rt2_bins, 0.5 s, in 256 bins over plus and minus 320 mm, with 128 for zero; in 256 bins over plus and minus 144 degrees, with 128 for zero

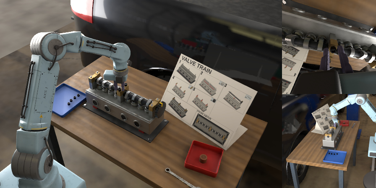R 582 9 191, 0 -1 -100, -45 89 -1, 21. Base. Camera -224 -666 1030, 63 44 -64, 57 -82 0

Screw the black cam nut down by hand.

0 130 132 128 128 128 181 180 128 128 128
